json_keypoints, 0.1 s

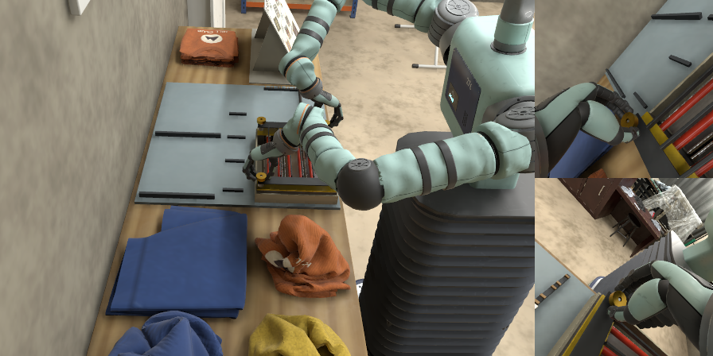R 344 -241 82, -1 1 -100, -100 2 1, 22, tips 13 21 105, 20 55 106, 5 56 105. L 526 -2 82, -1 -1 -100, -100 2 1, 21, tips 12 -23 105, 21 -55 106, 5 -58 105. Base. Camera 563 979 927, -4 -75 -66, -100 1 5
{"right": {"points": [344.3, -241.9, 201.8, 364.7, -241.7, 81.7, 322.4, -240.8, 81.9], "thumb": [12.8, 20.7, 104.6], "index": [19.8, 55.1, 105.6], "middle": [5.3, 56.1, 105.0]}, "left": {"points": [527.3, -0.8, 202.1, 505.6, -1.8, 82.3, 547.1, -2.6, 82.0], "thumb": [12.4, -22.8, 104.6], "index": [20.5, -55.3, 106.0], "middle": [5.1, -58.3, 105.1]}, "base": [0.0, 0.0, 0.000]}

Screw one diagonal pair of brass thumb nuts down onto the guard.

{"right": {"points": [343.6, -241.9, 202.2, 363.2, -239.1, 82.1, 323.6, -245.0, 82.2], "thumb": [12.9, 19.3, 104.4], "index": [20.2, 51.2, 105.6], "middle": [5.3, 52.3, 105.0]}, "left": {"points": [526.9, -1.0, 202.4, 513.7, -3.6, 82.5, 539.7, 0.3, 82.4], "thumb": [12.8, -28.0, 103.6], "index": [20.3, -53.4, 105.3], "middle": [5.2, -57.4, 104.6]}, "base": [-0.1, 0.1, 0.000]}
